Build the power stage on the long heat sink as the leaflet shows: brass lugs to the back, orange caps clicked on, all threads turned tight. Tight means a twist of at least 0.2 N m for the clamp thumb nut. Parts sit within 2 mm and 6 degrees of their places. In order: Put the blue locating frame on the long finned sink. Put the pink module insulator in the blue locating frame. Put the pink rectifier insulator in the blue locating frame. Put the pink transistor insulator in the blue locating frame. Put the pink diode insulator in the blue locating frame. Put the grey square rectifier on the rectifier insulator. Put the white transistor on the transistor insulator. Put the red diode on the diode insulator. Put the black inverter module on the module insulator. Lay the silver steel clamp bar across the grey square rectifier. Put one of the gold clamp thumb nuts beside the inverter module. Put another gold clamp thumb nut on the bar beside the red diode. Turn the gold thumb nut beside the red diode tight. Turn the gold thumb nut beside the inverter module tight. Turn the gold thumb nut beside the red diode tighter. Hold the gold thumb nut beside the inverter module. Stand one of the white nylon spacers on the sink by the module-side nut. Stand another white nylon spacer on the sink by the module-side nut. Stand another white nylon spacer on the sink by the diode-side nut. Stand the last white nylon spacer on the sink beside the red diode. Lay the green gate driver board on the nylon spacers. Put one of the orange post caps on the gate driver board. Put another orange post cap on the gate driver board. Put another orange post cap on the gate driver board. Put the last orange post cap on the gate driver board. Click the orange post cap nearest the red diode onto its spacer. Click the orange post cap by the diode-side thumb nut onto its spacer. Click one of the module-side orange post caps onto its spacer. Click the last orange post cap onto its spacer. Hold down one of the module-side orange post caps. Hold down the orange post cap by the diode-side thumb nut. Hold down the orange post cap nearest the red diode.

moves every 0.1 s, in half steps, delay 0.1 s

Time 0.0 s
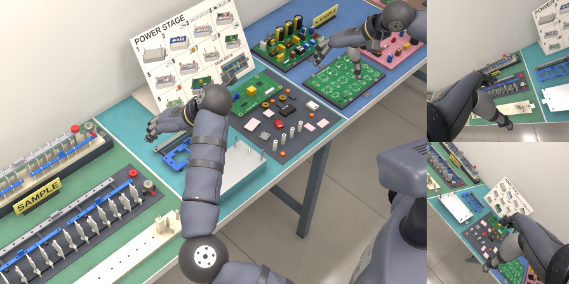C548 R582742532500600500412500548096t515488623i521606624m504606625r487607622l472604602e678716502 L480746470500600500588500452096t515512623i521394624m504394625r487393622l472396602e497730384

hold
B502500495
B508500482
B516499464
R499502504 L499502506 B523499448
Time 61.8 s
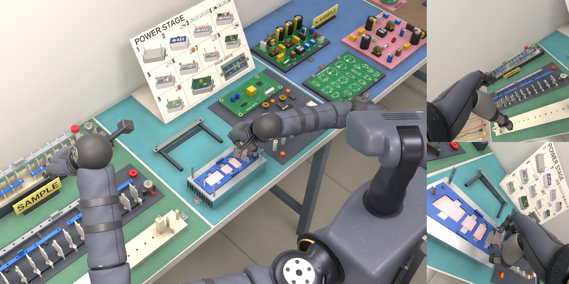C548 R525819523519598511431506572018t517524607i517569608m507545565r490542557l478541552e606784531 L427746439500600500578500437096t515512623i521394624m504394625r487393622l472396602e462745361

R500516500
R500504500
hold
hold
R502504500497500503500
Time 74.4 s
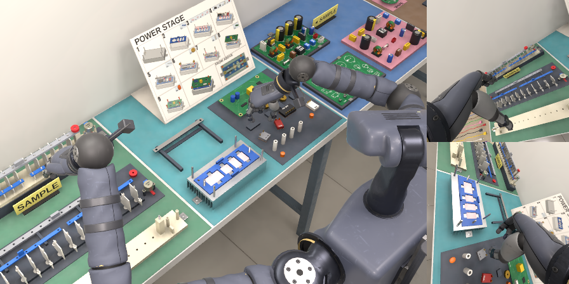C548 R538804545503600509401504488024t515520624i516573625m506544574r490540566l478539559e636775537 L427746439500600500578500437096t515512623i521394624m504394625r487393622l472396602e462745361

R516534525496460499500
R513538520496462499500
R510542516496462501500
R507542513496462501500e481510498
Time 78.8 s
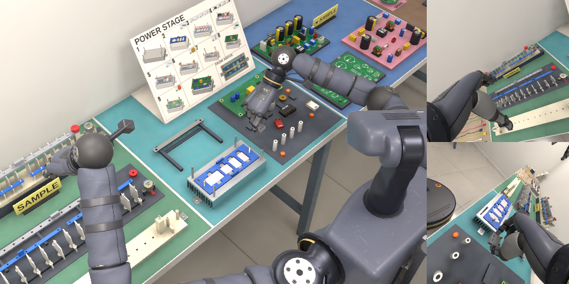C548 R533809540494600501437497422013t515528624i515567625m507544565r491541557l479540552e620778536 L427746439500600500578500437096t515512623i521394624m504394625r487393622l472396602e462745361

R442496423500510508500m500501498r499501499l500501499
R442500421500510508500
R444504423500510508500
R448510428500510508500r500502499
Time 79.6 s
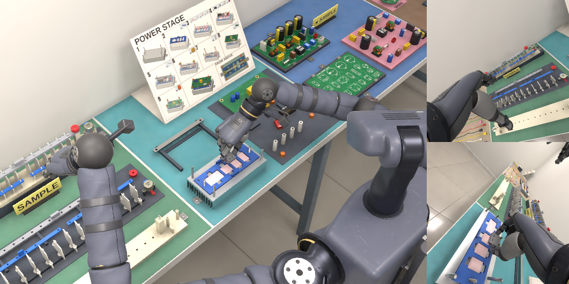C548 R512812512486599501429491430013t515528624i515567625m507545562r490543556l478542551e610785532 L427746439500600500578500437096t515512623i521394624m504394625r487393622l472396602e462745361

R498520499
R500510500
hold
hold
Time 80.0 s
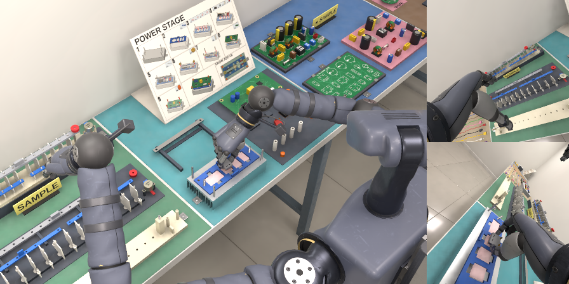C548 R511816511486599501429491431013t515528624i515567625m507545562r490543556l478542551e610786532 L427746439500600500578500437096t515512623i521394624m504394625r487393622l472396602e462745361

R502504500494498499500
R502510500487496499500
R500514500
R500510500
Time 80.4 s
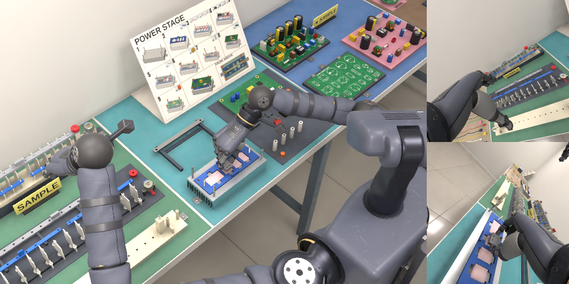C548 R511817511486599496430487430013t515528624i515567625m507545562r490543556l478542551e610787531 L427746439500600500578500437096t515512623i521394624m504394625r487393622l472396602e462745361

R502504501
R505502503501500498500
R500502502508502492500
R497502497515502486500
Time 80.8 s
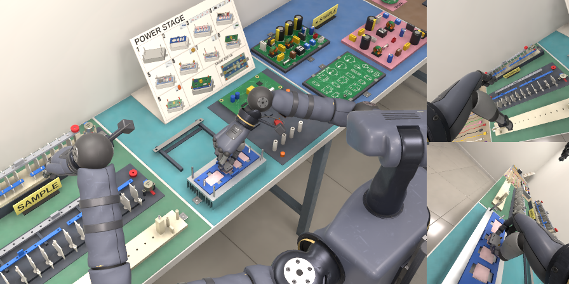C548 R512818511488599497430489430013t515528624i515567625m507545562r490543556l478542551e609787531 L427746439500600500578500437096t515512623i521394624m504394625r487393622l472396602e462745361

R497500495512502489500
R501502494502500493500
R501500498495500495500
R500500500492500494500
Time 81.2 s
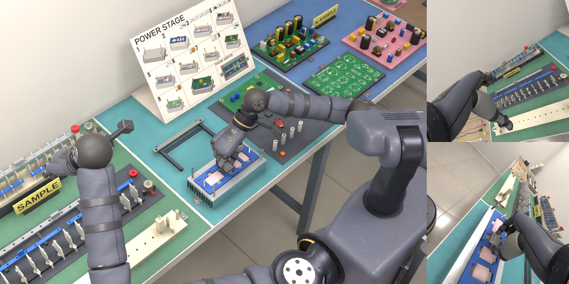C548 R511818510494600503429498430013t515528624i515567625m507545562r490543556l478542551e607785531 L427746439500600500578500437096t515512623i521394624m504394625r487393622l472396602e462745361

R497500503489500490500
R495500503489500490500
hold
hold
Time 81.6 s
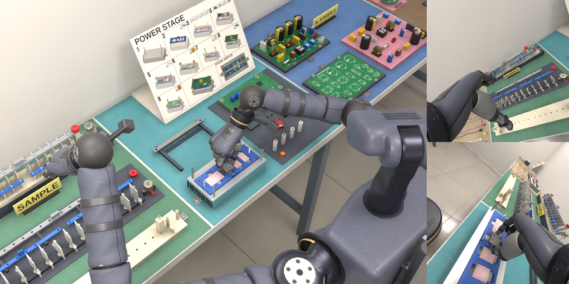C548 R511819510501600495428498430013t515528624i515567625m507545562r490543556l478542551e603784531 L427746439500600500578500437096t515512623i521394624m504394625r487393622l472396602e462745361

hold
Rt500504499i500496499
R500500500t500499500i500499500
Rt500498500i500502500
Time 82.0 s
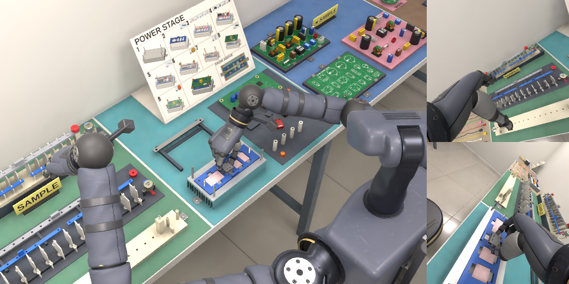C548 R511818510501600495428497430014t515527624i515567625m507545562r490543556l478542551e603784531 L427746439500600500578500437096t515512623i521394624m504394625r487393622l472396602e462745361

Rt500498500i500503500
Rt500497500i500504500
Rt500492500i500508500m500499503r500499502l500499501
Rt500491500i500507500m500499507r500496504l500499504
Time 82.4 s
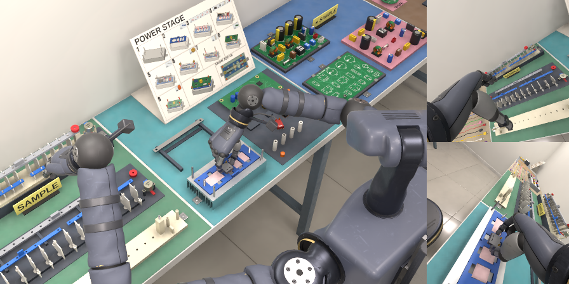C548 R511819510501600495428497430019t515524624i515571625m507545562r490543556l478542551e603784531 L427746439500600500578500437096t515512623i521394624m504394625r487393622l472396602e462745361

Ri500505500m500499509r500499505l500499503
Rr500499503l501499505
Ri500501500m499500505r500501505l501499504
R500492500500504500500l501499504
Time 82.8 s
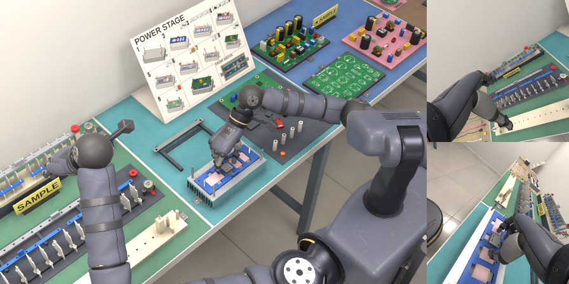C548 R511819510501600495428497430029t515516624i515577625m507543572r490541561l478540556e603784531 L427746439500600500578500437096t515512623i521394624m504394625r487393622l472396602e462745361

R500480500500510500500
R508466506500518500500m500500501r500500502
R519458518502528500500l500500501
R536464539502532500500r500499501
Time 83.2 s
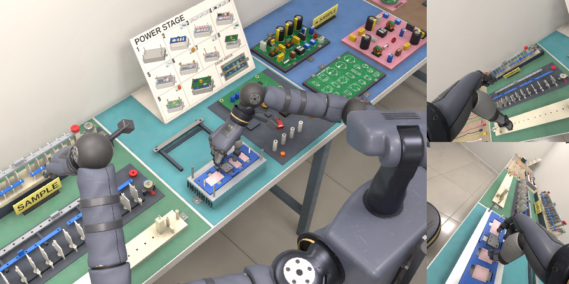C548 R512814511501600495422498438030t515516624i515578625m506543574r490541565l479539559e607782533 L427746439500600500578500437096t515512623i521394624m504394625r487393622l472396602e462745361

R557480558500534498500r500499501
R571494573500534498500
R574500577500534500500e591490511
R574500577502534500500e590484507
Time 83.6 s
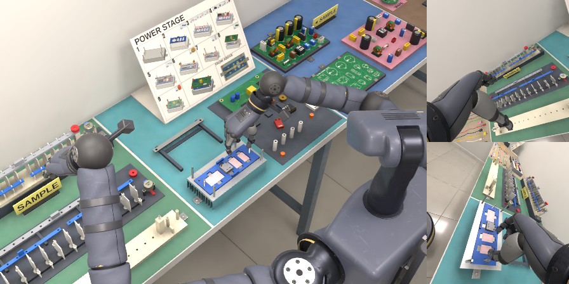C548 R524810524500600496409499459030t515516624i515578625m506543574r490540566l479539560e624780536 L427746439500600500578500437096t515512623i521394624m504394625r487393622l472396602e462745361

R574500577501534498500
R574500577501532498500
R574500577502532500500
R574500575502534500500
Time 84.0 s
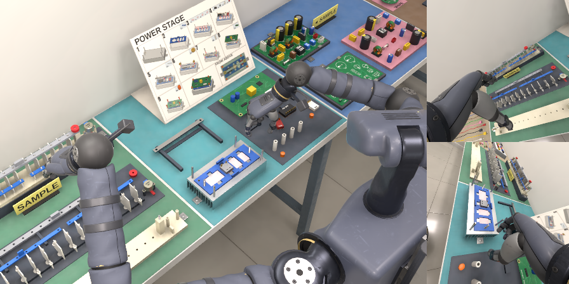C548 R540810541500600497402499483030t515516624i515578625m506543574r490540566l479539560e642777535 L427746439500600500578500437096t515512623i521394624m504394625r487393622l472396602e462745361

R572500575500534500500
R572500577500534500500
R574500577501534498500
R574500577501534498500
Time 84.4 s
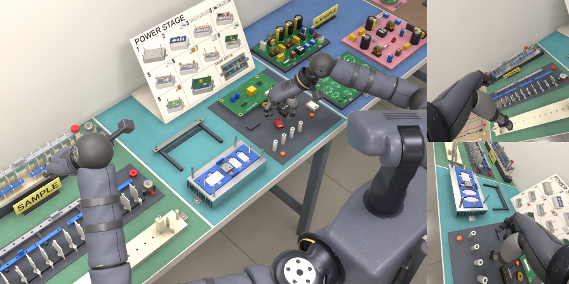C548 R555810557499600497400499508030t515516624i515578625m506543574r490540566l479539560e655773532 L427746439500600500578500437096t515512623i521394624m504394625r487393622l472396602e462745361

R572500577502534500500e546474487
R572502577502534500500
R574504575502534500500
R571516571501534498500
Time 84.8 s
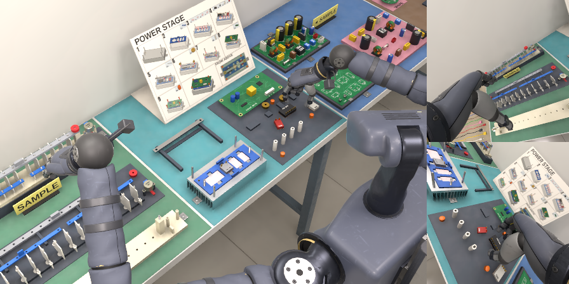C548 R569810571499600498404500530030t515516624i515578625m506543574r490540566l479539560e663769530 L427746439500600500578500437096t515512623i521394624m504394625r487393622l472396602e462745361

R563528565502534500500
R549542550502532500500
R533548535502532500500
R517546519501534498500
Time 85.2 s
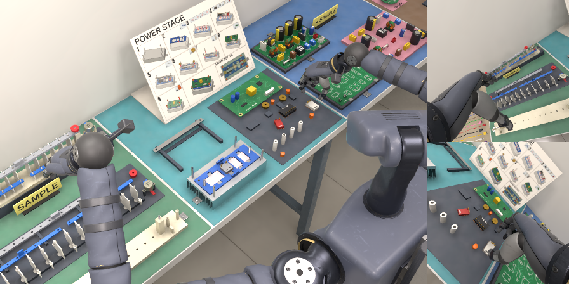C548 R582815585499600499415500552030t515516624i515578625m506543574r490540566l479539560e668768527 L427746439500600500578500437096t515512623i521394624m504394625r487393622l472396602e462745361

R508536506502534500500
R500522502502526500500
R500508500500514500500
R500500500500504500500
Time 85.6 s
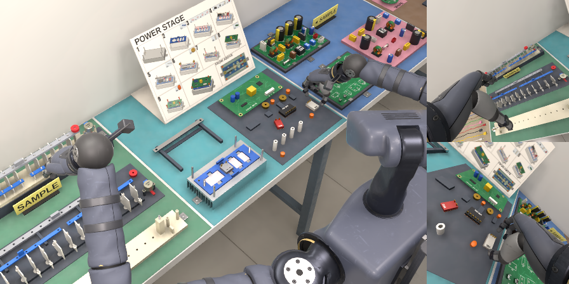C548 R585823588500600500430500571030t515516624i515578625m506543574r490540566l479539560e669770526 L427746439500600500578500437096t515512623i521394624m504394625r487393622l472396602e462745361

hold
R500500500
R500506500
R498518500
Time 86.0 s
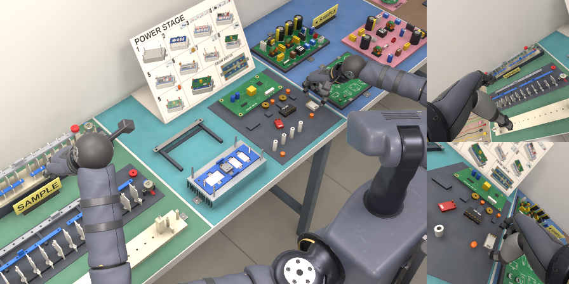C548 R585824588500600500430500571030t515516624i515578625m506543574r490540566l479539560e669770526 L427746439500600500578500437096t515512623i521394624m504394625r487393622l472396602e462745361

R498526500
R498526499
R500520498
R500514500
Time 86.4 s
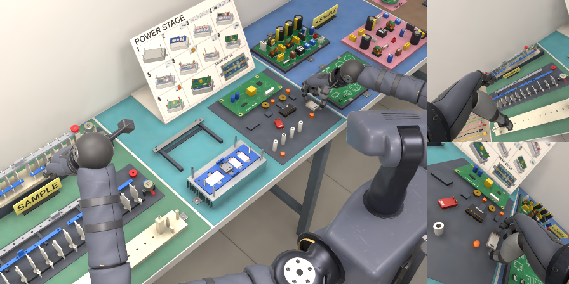C548 R584829588500600500430500571030t515516624i515578625m506543574r490540566l479539560e668771526 L427746439500600500578500437096t515512623i521394624m504394625r487393622l472396602e462745361

R500508500
R500504500500500498500
hold
hold
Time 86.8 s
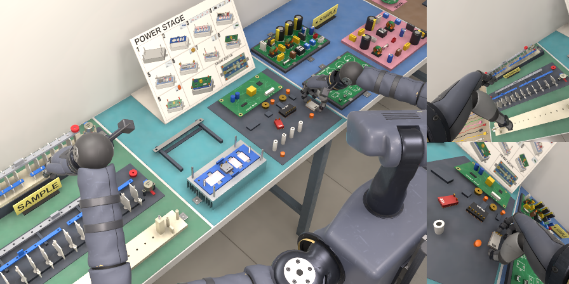C548 R584830588501600500430501571030t515516624i515578625m506543574r490540566l479539560e668772526 L427746439500600500578500437096t515512623i521394624m504394625r487393622l472396602e462745361

R500498500t500504500i500496500
R500496500t500505500
Ri500495500
R500496500t500504500i500496500
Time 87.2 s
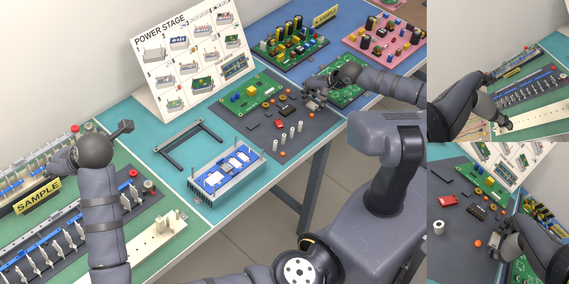C548 R584830588501600500430501571025t515519624i515575625m506543574r490540566l479539560e668772527 L427746439500600500578500437096t515512623i521394624m504394625r487393622l472396602e462745361

R500486500t500503500i500496500
R500472500t500503500i500496500
R497452497t500503500i500496500
R491436490t500504500i500496500
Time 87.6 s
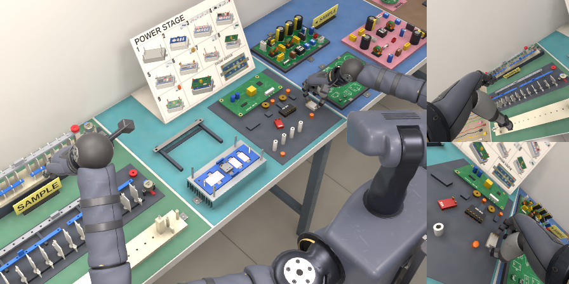C548 R584824588501600500430501571018t515523624i515570625m506543574r490540566l479539560e668770527 L427746439500600500578500437096t515512623i521394624m504394625r487393622l472396602e462745361

R480424478502500500500i500496500
R466422463504500499500t500504500i500495500e496480507
R450434448504500499500t500504500i500495500
R439454434504500499500i500495500
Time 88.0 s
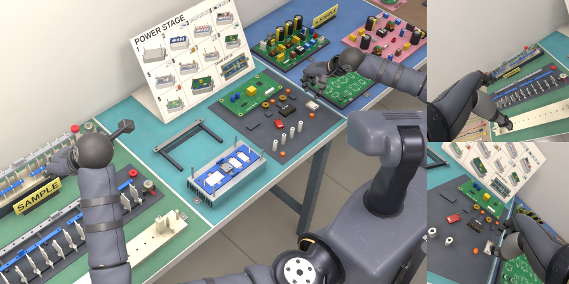C548 R578808580501600502430499571011t515527624i515565625m506543574r490540566l479539560e667767528 L427746439500600500578500437096t515512623i521394624m504394625r487393622l472396602e462745361

R431476426504500499500t499504500i500495500
R428490425504500499500t499504500i500495500
R428498423504500499500t500504500i501495500
R428502423504500499500t500504500i501495500
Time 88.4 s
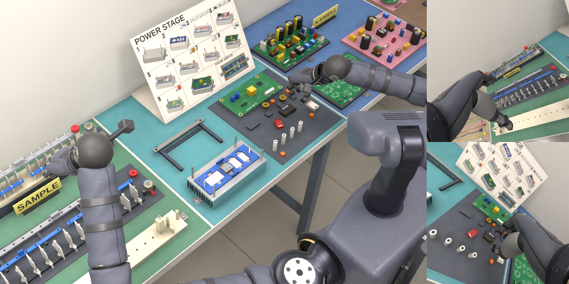C548 R563805565502600506430497572004t515532624i516559626m506543574r490540566l479539560e658771532 L427746439500600500578500437096t515512623i521394624m504394625r487393622l472396602e462745361

R428502423503500497500t500504500i500495500
R428502423503500497500t500504500i500495500
R428500423504502499500t500504500i501495500e415520514
R430500422504502499500t500504500e414518510
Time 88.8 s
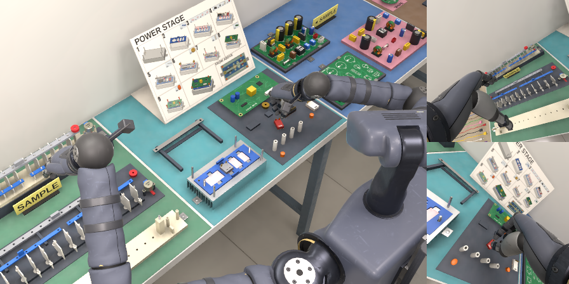C548 R547806548503600508431496572000t515537624i516553626m506543574r490540566l479539560e642777535 L427746439500600500578500437096t515512623i521394624m504394625r487393622l472396602e462745361

R430500422506500499500t500504500i500497499e407518506
R428502423t500504500
R428502423504500499500
R428504425504500499500t500504498i501494498m500500499r500500499l500500499
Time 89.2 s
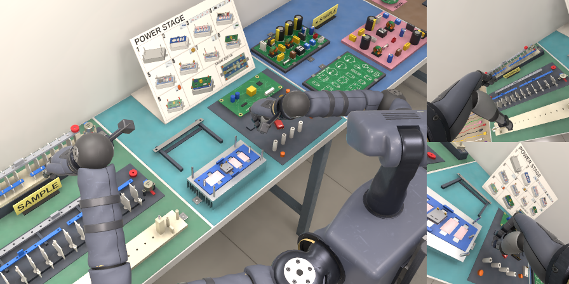C548 R532806532504599512431494572000t515540625i516552626m506543574r490540566l479539560e621781535 L427746439500600500578500437096t515512623i521394624m504394625r487393622l472396602e462745361

R434512430504500499500m500500497r500500497l500500498
R441520436504500499500l501500497
R455532451m500500497r500500497e443516479
R469540466m500500497r500501498l500501498e467516483
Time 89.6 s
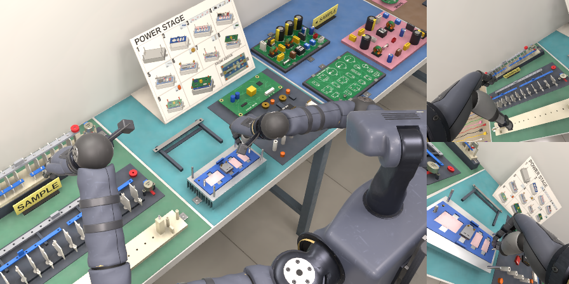C548 R520810519505599514431493572000t515539624i517550625m506543571r490540563l479539557e604784531 L427746439500600500578500437096t515512623i521394624m504394625r487393622l472396602e462745361

R486536483r500501498l500501498e487512491
R496528493
R500516500
Ri501496499
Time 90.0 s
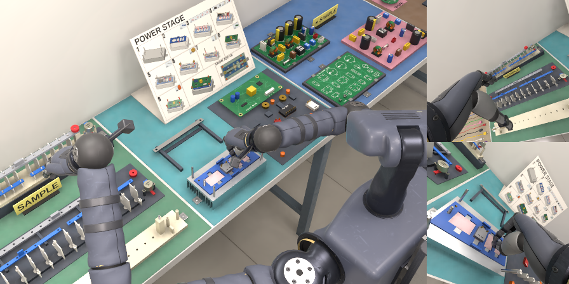C548 R518816516505599514431493572000t515539624i517550625m506543569r490541561l479540555e603787529 L427746439500600500578500437096t515512623i521394624m504394625r487393622l472396602e462745361

hold
hold
R502486501t500503499i500497499
R508470506t500497500i499504501m500500501r500500501l500500501
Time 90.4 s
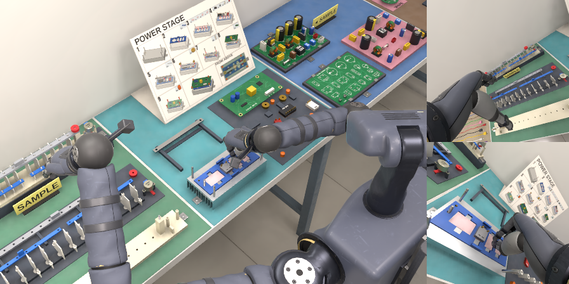C548 R518816516505599514431493572000t515539624i517550625m506543569r490541561l479540555e603787529 L427746439500600500578500437096t515512623i521394624m504394625r487393622l472396602e462745361

R519458518t500485501i498518502m500500503r500500502l500500502
R533456533t500478500i498526501m500500505r500499505l500500503
R552462555498500500500t500480500l500500502
R567474572496500501500i499516498r500500502l500500502
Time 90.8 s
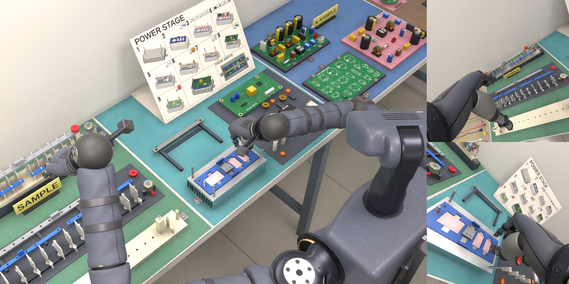C548 R524806524504599514431493572023t515520624i515571627m506543573r491540565l479540558e610782533 L427746439500600500578500437096t515512623i521394624m504394625r487393622l472396602e462745361

R575486581494500501500i500507498r500500501l500499501
R577494582494500501500i500503499e608478513
R577498582494500501500i500500499
R577500580494500501500t500501500l501500501
